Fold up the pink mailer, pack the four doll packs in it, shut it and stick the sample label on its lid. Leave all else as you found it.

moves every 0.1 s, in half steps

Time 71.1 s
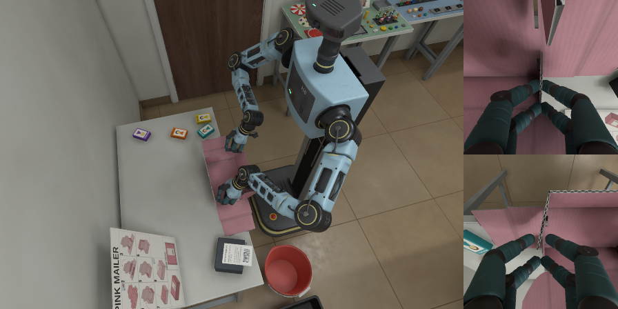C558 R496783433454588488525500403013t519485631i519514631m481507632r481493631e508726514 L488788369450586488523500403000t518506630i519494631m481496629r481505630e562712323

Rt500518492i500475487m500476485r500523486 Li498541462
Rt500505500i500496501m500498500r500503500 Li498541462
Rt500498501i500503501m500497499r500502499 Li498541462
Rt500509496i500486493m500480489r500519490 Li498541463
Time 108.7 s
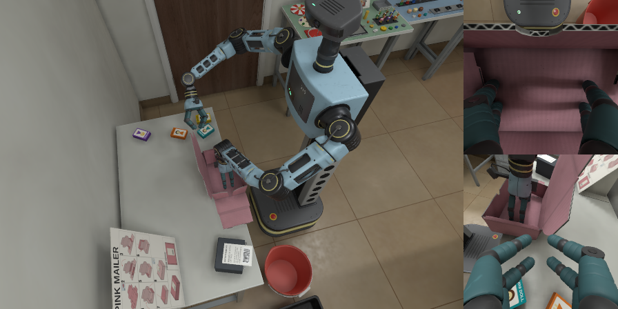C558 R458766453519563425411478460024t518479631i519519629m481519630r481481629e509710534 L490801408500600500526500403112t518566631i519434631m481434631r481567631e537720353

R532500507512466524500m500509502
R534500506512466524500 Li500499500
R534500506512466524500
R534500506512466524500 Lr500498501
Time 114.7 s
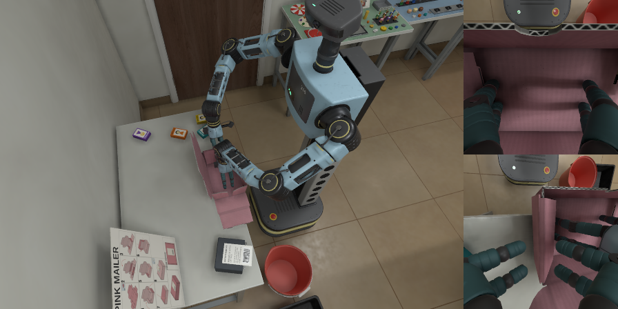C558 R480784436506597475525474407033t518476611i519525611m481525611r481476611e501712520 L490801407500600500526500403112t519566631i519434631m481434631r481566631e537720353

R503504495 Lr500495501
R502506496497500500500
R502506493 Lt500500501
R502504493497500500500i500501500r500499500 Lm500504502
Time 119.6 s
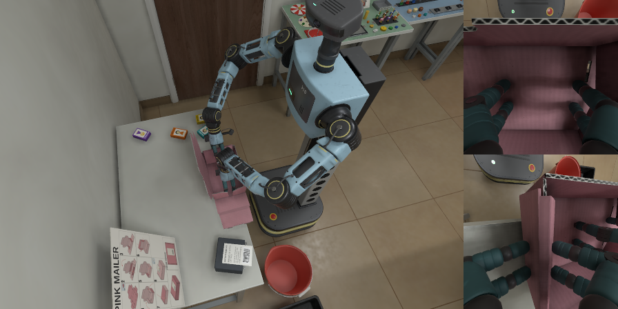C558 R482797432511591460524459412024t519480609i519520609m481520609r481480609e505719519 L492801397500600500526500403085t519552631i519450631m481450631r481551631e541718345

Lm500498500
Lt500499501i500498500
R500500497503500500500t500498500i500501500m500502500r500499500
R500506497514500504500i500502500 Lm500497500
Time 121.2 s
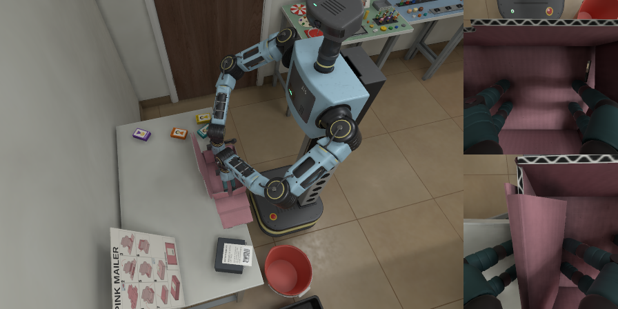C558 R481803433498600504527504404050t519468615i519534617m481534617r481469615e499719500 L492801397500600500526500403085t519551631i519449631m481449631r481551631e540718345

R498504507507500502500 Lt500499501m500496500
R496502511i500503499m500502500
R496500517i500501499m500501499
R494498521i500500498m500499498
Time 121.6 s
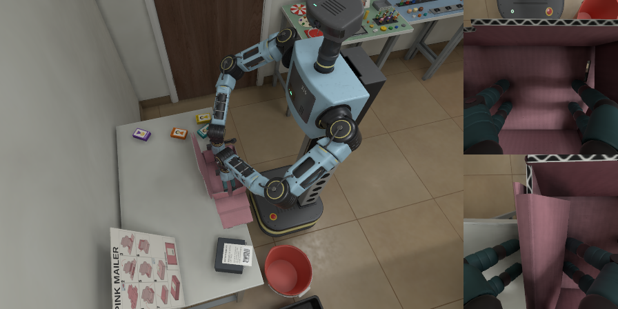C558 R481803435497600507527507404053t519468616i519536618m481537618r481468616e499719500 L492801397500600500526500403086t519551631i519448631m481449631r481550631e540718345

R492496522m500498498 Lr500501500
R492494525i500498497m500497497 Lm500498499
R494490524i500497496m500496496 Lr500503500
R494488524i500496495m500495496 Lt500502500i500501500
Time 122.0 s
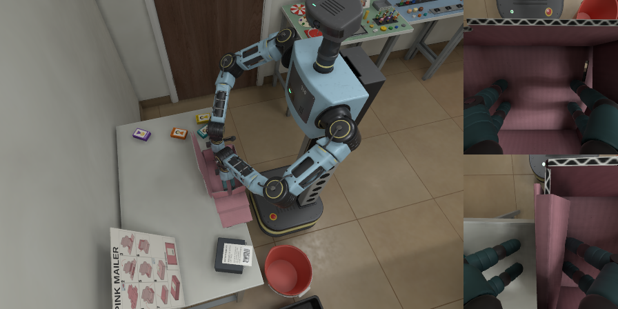C558 R480802438497600507527507404053t519468616i519537618m481536618r481468616e499718502 L492801398500600499526499403086t519548632i519446631m481446630r481549631e540718346

R494490524i500495495m500495495 Lm500501500
R493494519i500495494m500494495 Lt500504500i500503501m500502501r500504500
Ri500494494 Li500504501m500503501
Rm500496496 Lt500504499i500505501m500504501r500505499
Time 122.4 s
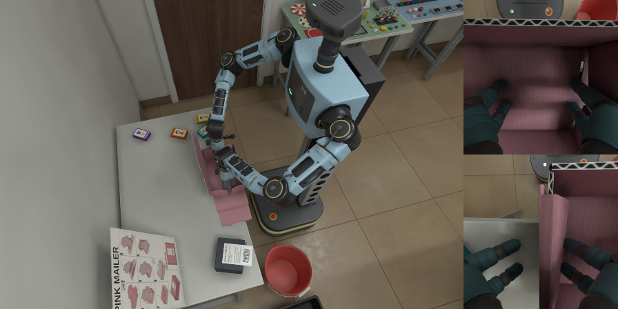C558 R480801439497600507527507404050t519468616i519534617m481533616r481468616e499718504 L492801398500600499526499403087t518549631i519445631m481446631r481549632e540718346

Ri500496495m500496496 Lt500504499i500505501m500504501
Ri500496495m500496496 Lt500505499i500506501m500505501r500505499
Ri500496495 Li500507501
Lm500505501r500505500
R497498505i500496495 L505518493500498500500i500507501m500505501r500505500
R498498501 Lt500505500i500507501m500506501
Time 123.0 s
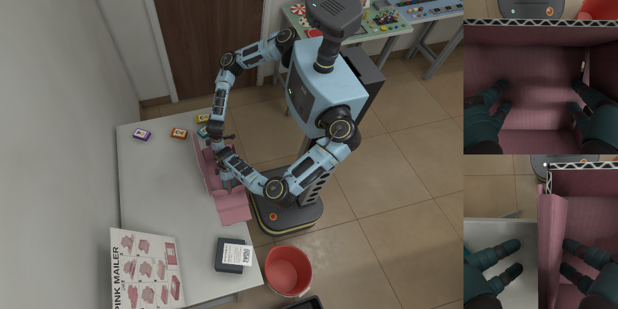C558 R480801439497600507527507404048t519468616i519532616m481532615r481468616e499718504 L492801398500600500526500403087t518550631i519447631m481447631r481550631e540718346

R499500498 Li500507501r500505500
R499504498t500501500i500497498m500497498r500501500 Li500507501m500506501r500505500
R499506498t500502498i500498497m500498498r500502498 Li500507501
R500506497t500503498i500499499m500499499 Li500507501
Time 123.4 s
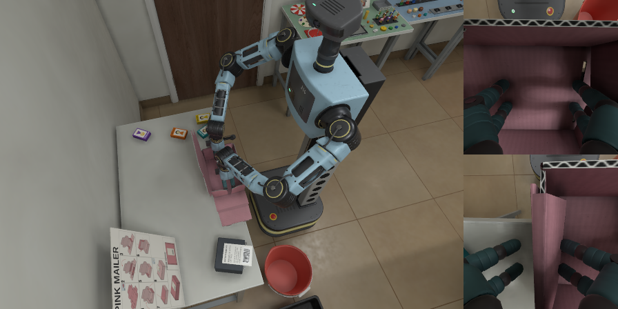C558 R480801439497600507527507404045t519469615i519530614m481530614r481468615e499718503 L492801399500600500526500403087t518552631i519448631m481449631r481552631e540718346

R500506497t500504499i500493498m500493498r500507498
R500506497t500508498i500487495m500487495r500513496 Lm500505501
R500506494t500513495i500479490m500479490r500521491 Lt500503500i500507501
Rt500513494i500478488m500479488r500520490 Lm500505501
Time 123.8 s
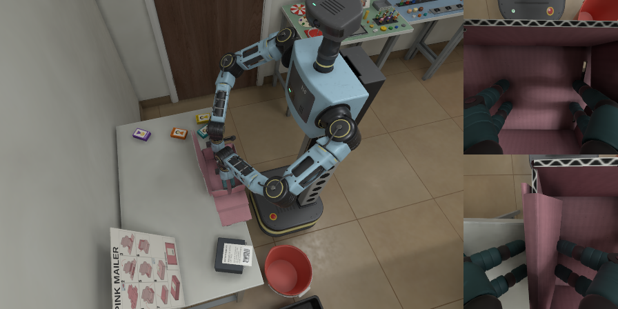C558 R480802437497600506527507404030t519477612i519523612m481523611r481480611e499719502 L492801399500600500526500403087t518552631i519449631m481449631r481552631e540718346

R499502498500502500500t500508496i500482490m500483490r500512494
R500500500t500494499i500504499m500505499r500490500 Lt500503500
R500500497t500491500i500507499m500508500r500488500 Lm500506501r500504499
R502500496499500498500t500495500i500503499m500504500r500492500
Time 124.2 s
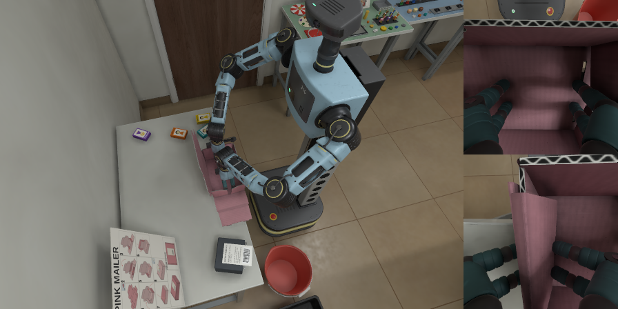C558 R480803437497600507526507404024t519481609i519520610m481520609r481482609e499719501 L492801398500600500526500403086t518551631i519449631m481449631r481551631e540718346

Rt500501500i500500499m500501500r500499500 Lr500503499
Rm500499500r500503500 Lt500502500
Ri500498500m500498500r500504500 Lr500498500
R500502497t500501500i500498500 Lr500497501
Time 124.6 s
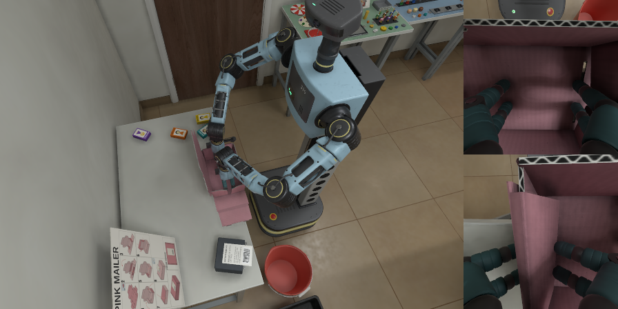C558 R480803436498600506526507404027t519479609i519523609m481523609r481478609e499719501 L492801399500600500526500404086t518552631i519449631m481449631r481554630e540718346

Ri500497500m500498500
Rm500498500 L507516489t501501500
Rm500498500 L506506492
Ri500498500m500498500 L505488493r500498500
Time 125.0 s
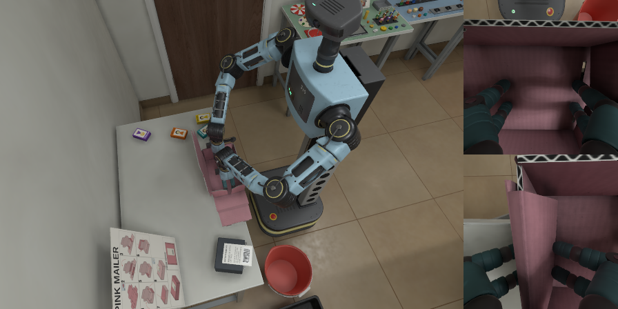C558 R480803436498600506526506404025t519480609i519521609m481521609r481480609e499719501 L492801398500600500526500404085t518551631i519450631m481449631r481552631e540718346

L505454496m500506501
L502418499t500500499i500501501m500503501
Rm500499500 L505404488t500499500i500496500m500497500
L508408469i500495499m500496499r500501500
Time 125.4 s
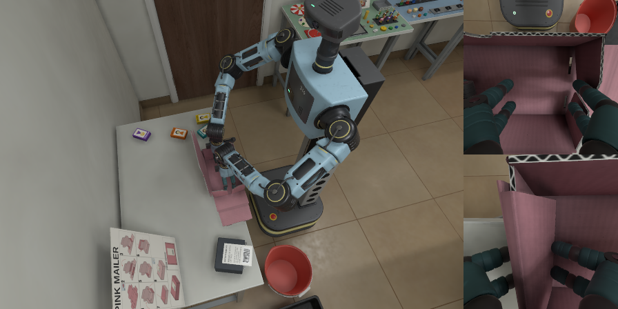C558 R480803436498600506526507404024t519479609i519520609m481520609r481480609e499719501 L492790397500600500527500404082t519552631i519453632m481453632r481550631e541714341

L512428443i500496499m500496499
L515448425
L512470440
hold
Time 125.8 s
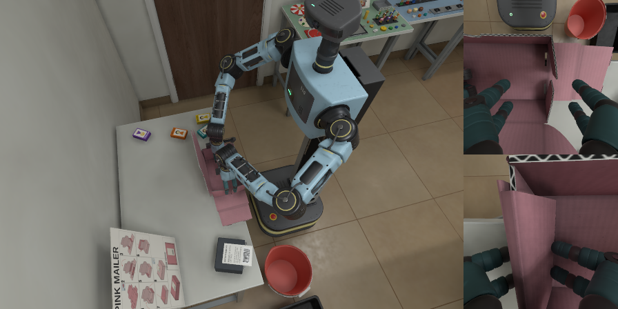C558 R480803436498600506526507404024t519479609i519520609m481520609r481480609e499719501 L494779386500600500527500404086t519551631i519450631m481450631r481551631e546708332

Rt500501500 L502496493
L500500500
Le496494501
Rm500500499
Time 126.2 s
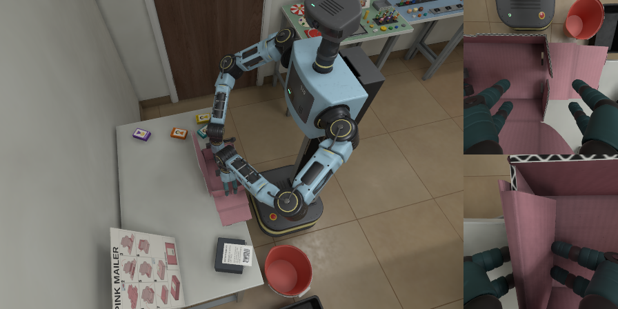C558 R480803436498600506526507404024t519480609i519520609m481520609r481480609e499719501 L494779385500600500527500404086t519551631i519450631m481450631r481551631e546708331

Ri500501500m500501500
Rm500501500
Rm500500501r500501499
Rm500499500
Ri500499500m500499500
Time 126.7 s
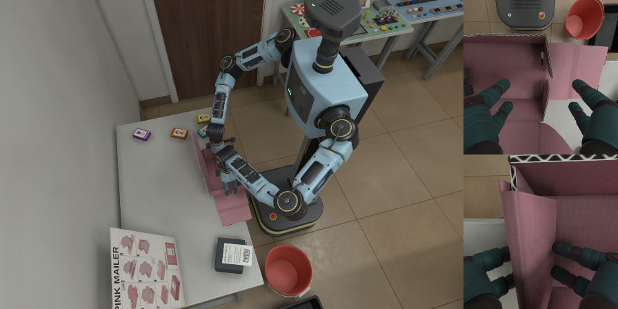C558 R480803436498600506526507404025t519480609i519521609m481521609r481480609e499719501 L494779385500600500527500404086t519551631i519450631m481450631r481551631e546707331

R504500502 L503500503
hold
hold
L503500500
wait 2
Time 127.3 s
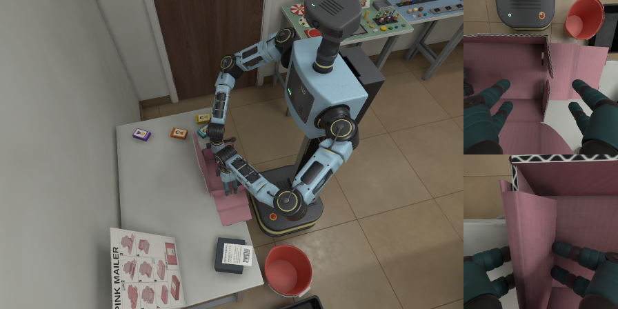C558 R480803436498600506526507404024t519480609i519520609m481520609r481480609e499719501 L494779385500600500527500404086t519551631i519450631m481450631r481551631e546707331

Li500499500m500499500r500501500
Lt499504501i500495501m500495501r500505501
Lt499510501i500490501m500490501r500510501
Lt500513500i500487500m500487500r500513500
Rr500501500 Lt500510499i500489499m500489499r500511499
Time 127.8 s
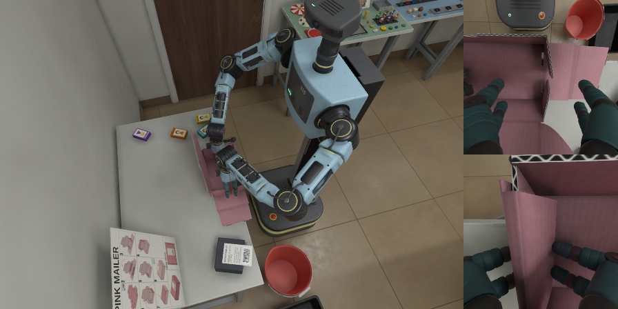C558 R480803436498600506526507404024t519480609i519520609m481520609r481480609e499719501 L494779385500600500527500404108t519563632i519439632m481439632r481562632e546707331

Rt500500499 Lr500506499
hold
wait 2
L503502497t500488500i500512500m500512500r500488500
L503506495
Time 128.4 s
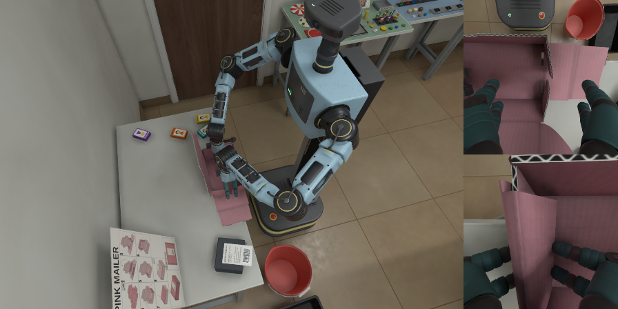C558 R480803436498600506526507404025t519480608i519520609m481520609r481480609e499719501 L494779385500600500527500404111t519563631i519436631m481436631r481563631e546707331

L505508493t500489500i500512500m500511500r500489500
Rt500500501 L505508493t500490499i500511499m500511499r500490499
L505506493t500489500i500511500m500511500r500489500
L504506492t500489500i500512500m500511500r500489500
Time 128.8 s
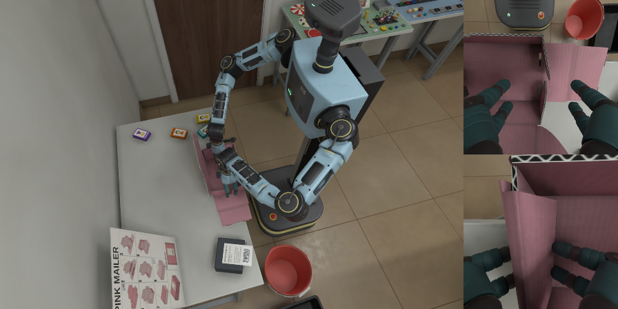C558 R480803436498600506526507404025t519480609i519520609m481520609r481480609e499719501 L495781383500600500527500404080t519547631i519452631m481451631r481549631e547708330

L504506492t500488500i500512500m500512500r500488500
L504508492t500488500i500512500m500511500r500489500
L506508492t500488500i500512500m500511500r500489500
L506508492t500488500i500512500m500512500r500488500
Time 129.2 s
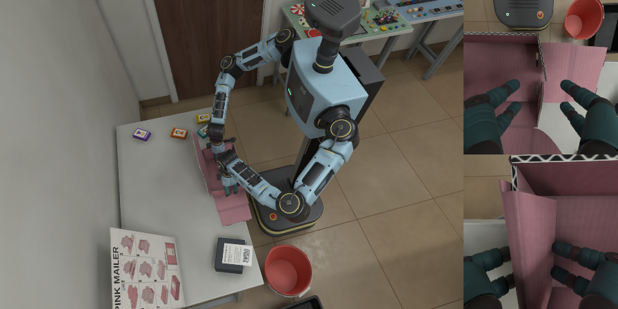C558 R480803436498600506526507404025t519480609i519520609m481520609r481480609e499719501 L495782382500600500527500404055t519535631i519463631m481462631r481538631e548708330

L503508495t500488500i500512500m500512500r500488500
L502510499t500488500i500512500m500512500r500488500
Rr500500499 L501510502t500494500i500507500m500511500r500489500
L501510502t500496500i500506500m500506500r500494500
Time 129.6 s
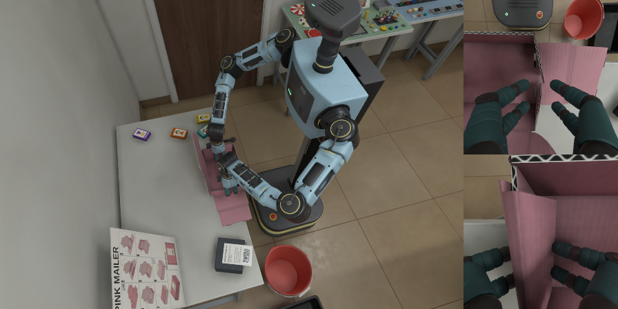C558 R480803436498600506526507404025t519480609i519520609m481520609r481480609e499719501 L495784381500600500527500404025t519520631i519478631m481477631r481523632e548709330

L503510500i500502499m500502499r500498499
L503510500t500494498i500508497m500507497r500493497
Rr500501500 L501510502t500499500i500502500m500502500r500498500
L501510502
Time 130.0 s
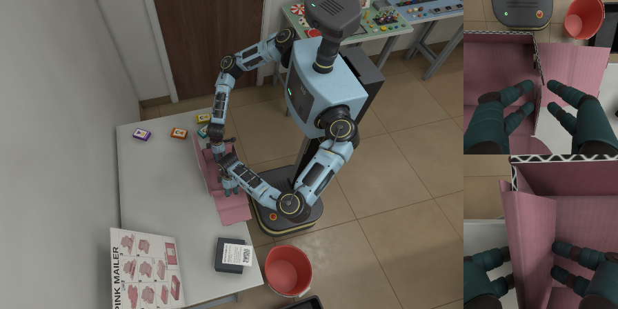C558 R480803436498600506526507404025t519480609i519520609m481520609r481480609e499719501 L495786381500600500527500404016t519516630i519483630m481483630r481517630e548709330

L501510502r500501501
L501510502
L501510502t500501500
Rr500501500 L503512500
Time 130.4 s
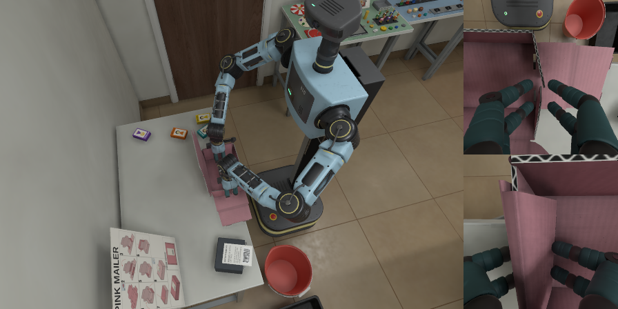C558 R480803436498600506526507404025t519480609i519520609m481520609r481480609e499719501 L495788381500600500527500404020t519517631i519482631m481482631r481518631e548710331

L503512500
Rm500500499 L501510502
L501510502
L501510502
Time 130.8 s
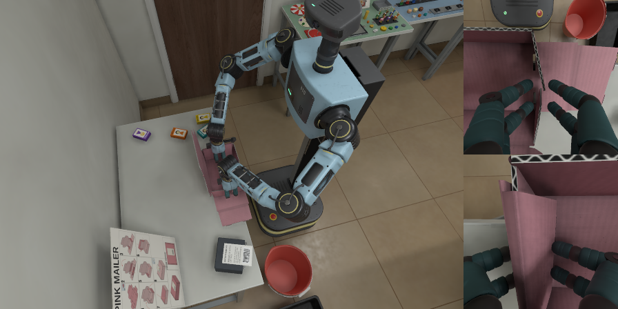C558 R480803436498600506526507404025t519480609i519520609m481520609r481480609e499719501 L495790381500600500527500404020t519518631i519482631m481482631r481518631e548711331

Ri500500501 L503510500
L503510500
L503510500
Rm500500501 L501512502t500499500m500501500
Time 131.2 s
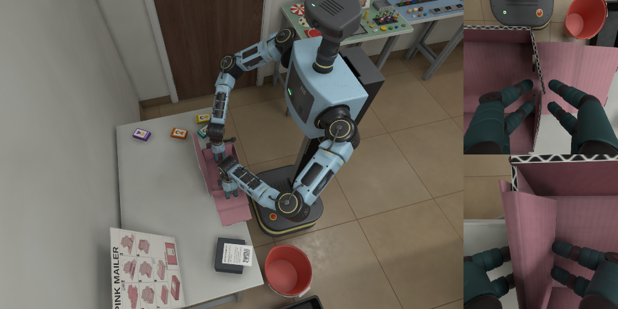C558 R480803436498600506526507404025t519480609i519520610m481520608r481480609e499719501 L495792381500600500527500404020t519518631i519482631m481482631r481518631e548712332

L501516504t500494498i500508497m500509497r500492497
Ri500499500 L499520508t500498500i500503500m500503500r500498500
L499522511t500494498i500510497m500510497r500490497
Ri500499499 L498522513t500501501i500498501m500498501r500502501
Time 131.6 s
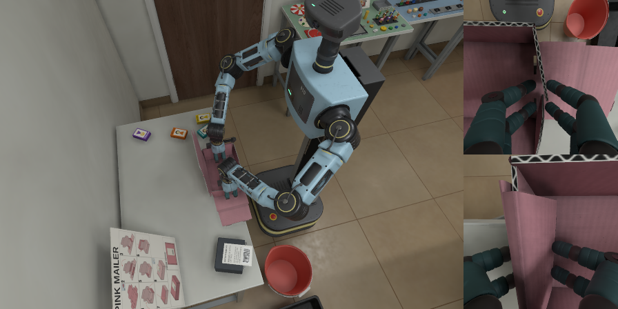C558 R480803436498600506526507404025t519480609i519520610m481521609r481480609e499719501 L495796382500600500527500404012t519514630i519487630m481487630r481514630e548714334

L499518514i500498501r500502501
L499512514
L497508515
L498508513
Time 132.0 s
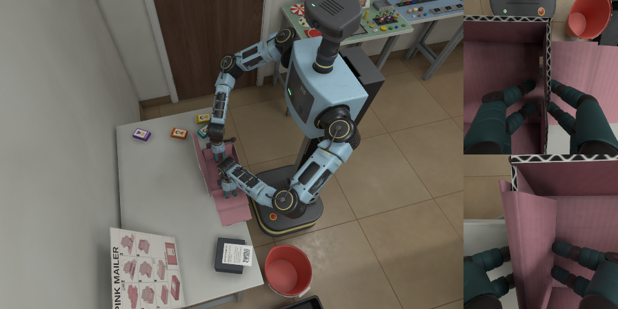C558 R480803436498600506526507404025t519480609i519520609m481521609r481480609e499719501 L494799384500600500527500404014t519515631i519485631m481485631r481515631e546716336

L499506511
Rm500499499
hold
Rr500500501
Rm500499500r500500501 Lt500495500i500505500m500505500r500495500
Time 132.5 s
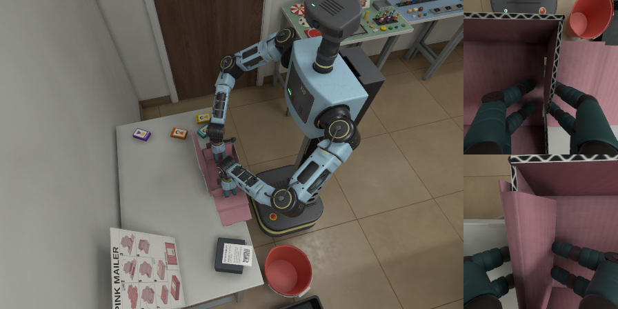C558 R480803436498600506526507404025t519480609i519520609m481520609r481480609e499719501 L494800386500600500527500404014t519515631i519485631m481485631r481516631e546716337

Rr500501500
Rr500500499 Lt500494500
Rt500500499 Lt500494500i500505500m500505500r500495500
Lt500494500i500505500m500505500r500495500
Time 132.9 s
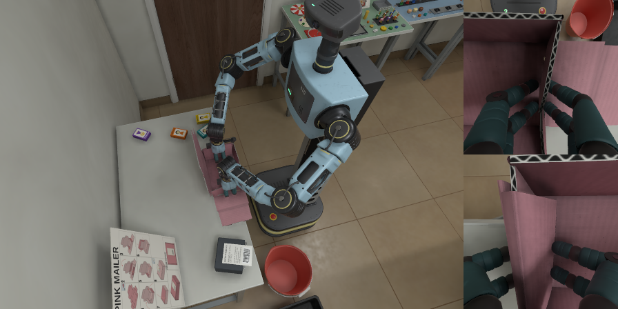C558 R480803436498600506526507404025t519479609i519520609m481520609r481479609e499719501 L494800386500600500527500404003t519509631i519490631m481490631r481511631e546716337

Rt500501499r500501499 Lt500495500r500495500
Lt500498499i500501500r500499500
Lt500488493i500518490m500516491r500483491
Rt500501500 Lt500478486i500533478m500531479r500468479
Lt500471479i500541465m500539467r500460466
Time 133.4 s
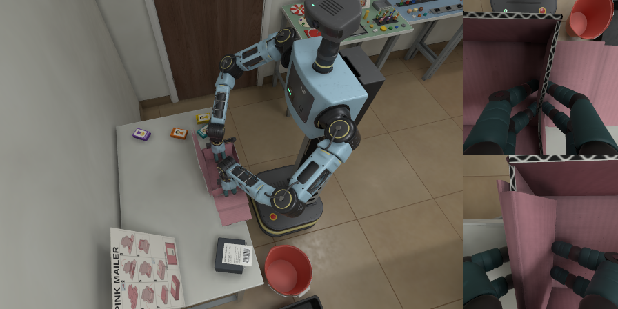C558 R480803436498600506526507404024t519480609i519520609m481520609r481479609e499719501 L494800386500600500527500404000t518505630i519492631m481494630r481507631e546716337

Lt500473480i500540466m500538468r500461467
Rr500502500 Lt500473481r500462468
Rm500500501
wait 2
Rr500502499
Rm500500499 L501500502
L501506502
L501510502
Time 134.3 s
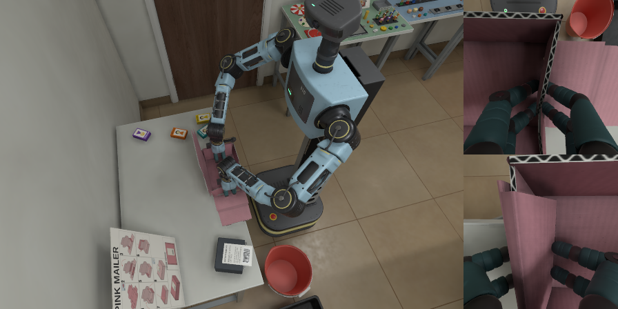C558 R480803436498600506526506404024t519480609i519520609m481520609r481480609e499719502 L494800386500600500527500404000t518505630i519493630m481494630r481507630e546716337

L503514500
L502518499t501474482
Ri500500499 L502520499
L502522499t501473481i500539468
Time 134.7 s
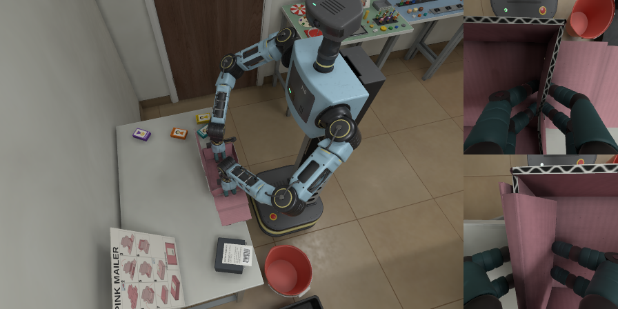C558 R481803436498600506526506404024t519480609i519520609m481520609r481480609e499719501 L494801386500600500527500404000t518505630i519493630m481494630r481506630e546717338

hold
Rr500502498
Ri500500501
hold
hold
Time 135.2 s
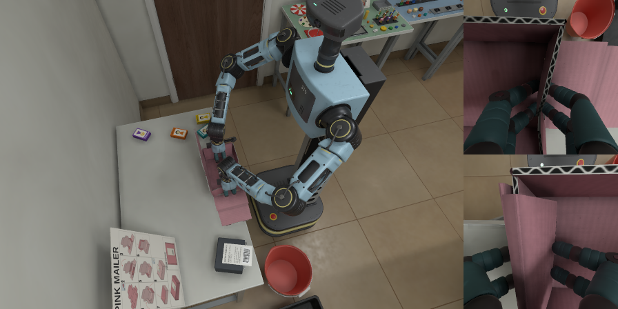C558 R481803436498600506526506404025t519480609i519521609m481520609r481480609e499719501 L494801386500600500527500404000t518505630i519493630m481494630r481506630e546717338

Rm500500501 L502510499t500485492i500522487m500522487r500478487
L500502500t500499500i500499500m500499500r500499500
R499498498 L500500500t500502500i500498500m500498500r500502500
Ri500499500 Lt500504500i500496500m500496500r500504500
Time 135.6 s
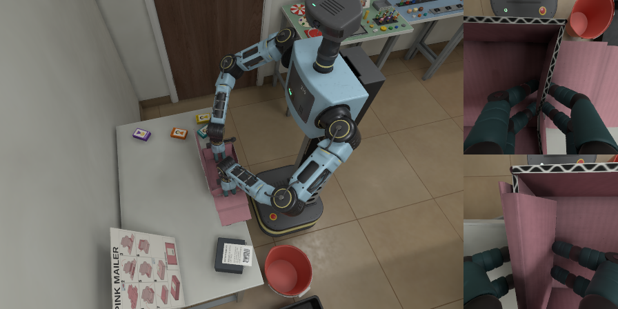C558 R480803436498600506526506404025t519480609i519521609m481520610r481480609e499719501 L494801386500600500527500404000t518507630i519491631m481492630r481508631e546717338

L503496500502500499500t500507500i500494500m500494500r500507500
Rr500501500 L504492502500500497500t501508500i500493500m500493500r500508500
L503488503502500496500i500495501
L501488502502500496500t500503501m500497501
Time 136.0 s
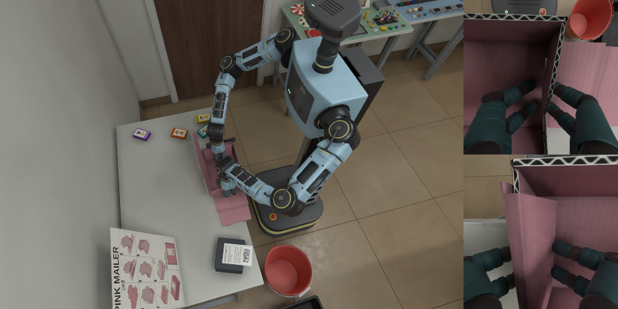C558 R480803436498600506526507404024t519480609i519520609m481521610r481480609e499719501 L494800386502600500527500404014t519515630i519485631m481486630r481515630e545716338

Rm500499499 Lr500501501
Ri500499499 Lt500499500i500503499m500502500r500498500
L503498500t500494498i500510497m500509497r500491498
Lt500489495i500517493m500517493r500483493
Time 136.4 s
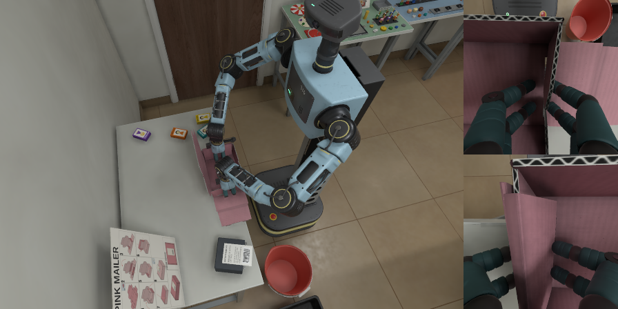C558 R480803436498600506526507404024t519480609i519520609m481520609r481480609e499719501 L494799386503600501527500404012t518514631i519487630m481487631r481515631e545716337

Lt500481491i500528485m500528485r500472485
Lt500475485i500534474m500534474r500465474
Lm500533474r500466474
hold
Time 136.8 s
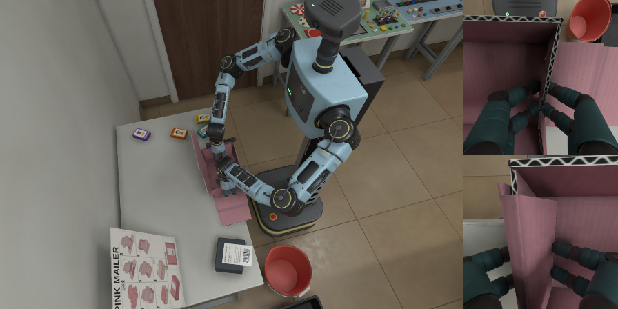C558 R480803436498600506526507404024t519480609i519520609m481520609r481480609e499719501 L494799386503600501527500404000t518508628i519495627m481495628r481507628e545716337

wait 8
L501504502
Rr500501500 L501508502498500501500
Rm500500499 L501512502e495500504
Rr500501500 L503514500500500503500e495500504
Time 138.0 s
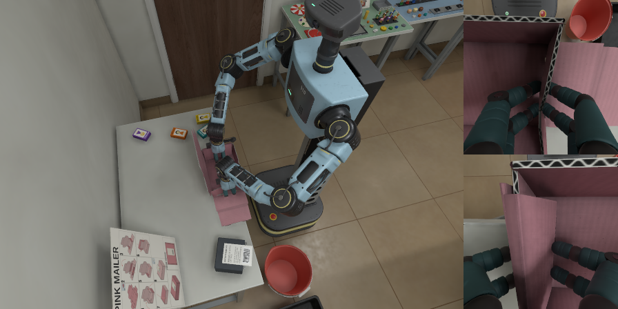C558 R480803436498600506526507404024t519480609i519520609m481520609r481480609e499719501 L494799386502600501527500404000t518508628i519495627m481495628r481507628e545716338

Rt500500499 L503518500
Rm500500501r500500499 L502520499498500501500
Rm500500501 L503522497498500501500
Rt500500501 L505522496
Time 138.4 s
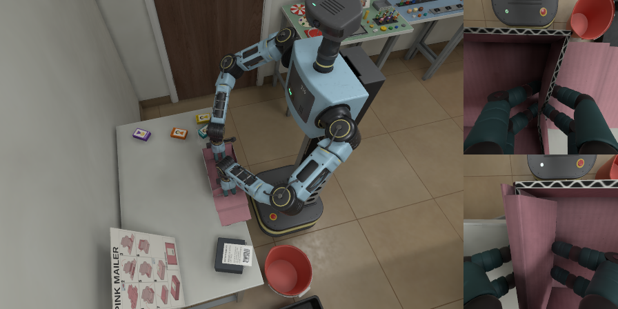C558 R480803436498600506526506404024t519480608i519520609m481520609r481480609e499719501 L493801387501600500527500404000t518508628i519495627m481495628r481507628e545716338

L503520495
hold
hold
R498502501t500498500i500502501m500502500r500498501
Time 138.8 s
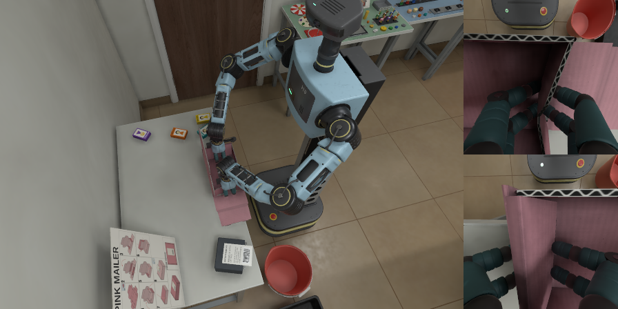C558 R481803436498600506526506404024t519480610i519520609m481520609r481480609e499719501 L493801387500600500527500404000t518507627i519495627m481494628r481507628e545717339

Rt500496500i500505501m500504500r500496501
R497504503i500506501
Rt500496501i500506501m500504501r500496501
R498502501i500505501m500503501r500497501
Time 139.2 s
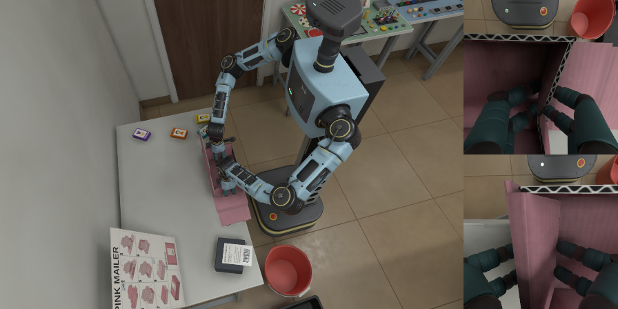C558 R480803437498600506526506404034t519476610i519525610m481524609r481476610e499719501 L493801387500600500527500404000t518507627i519495627m481494628r481507628e545717339

Rt500497502i500503502m500504502r500497502
R500502503i500502501m500503502
Rt500497502i500503502m500504503r500497502
Ri500503502m500502502
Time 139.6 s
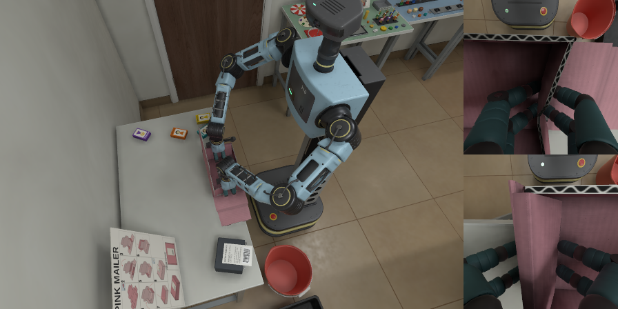C558 R480804437498600506526506404038t519473612i519527611m481527612r481473611e500719502 L493801387500600500527500404000t518507627i519495627m481494628r481507628e545717339

Rt500495504i500507505m500505504r500495504
R498500501i500507505
R498498501i500506504
Ri500503502
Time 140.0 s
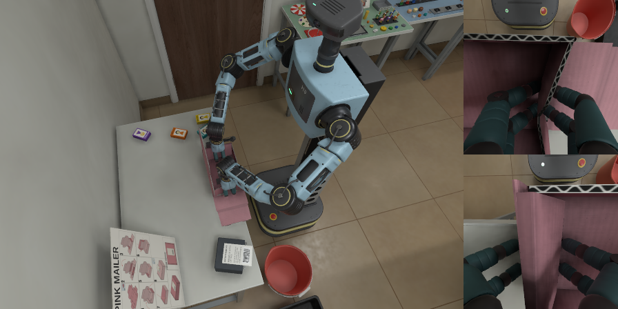C558 R480803438498600506526506404050t519468616i519534617m481532615r481469615e500719502 L493801387500600500527500404000t518507627i519495627m481495628r481507628e545717339

R500498500i500499500
R500498506i500498499
R498498513
R496498517
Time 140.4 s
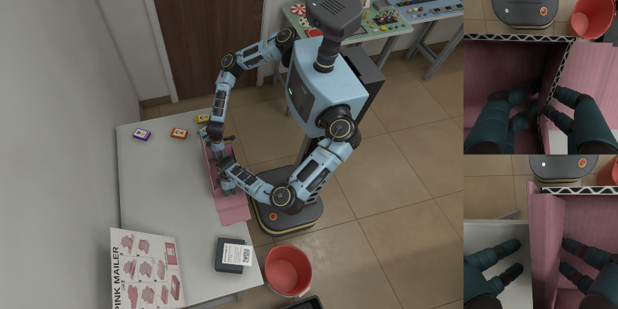C558 R480803439498600506526506404049t519468616i519533616m481532616r481468615e500719503 L493801387500600500527500404000t518507627i519495627m481494628r481507628e545717339

R494496518i500499499
R493492516
R494490515
R496490514i500499499
